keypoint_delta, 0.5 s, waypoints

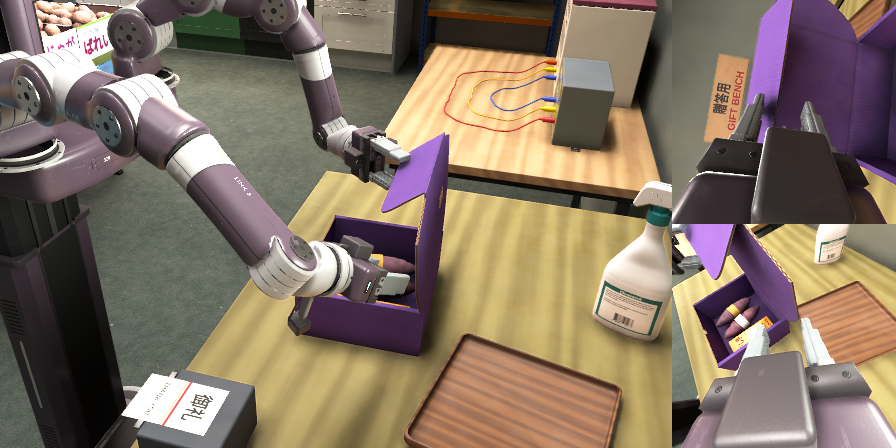R 80 553 762, 61 50 61, 71 0 -70, 48. L 127 536 1062, 57 0 -82, 1 100 0, 54. Base. Camera 1659, 1 52 85, 100 -2 0

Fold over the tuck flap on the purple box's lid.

R500500500 L482445514496501501504510501 B500500500
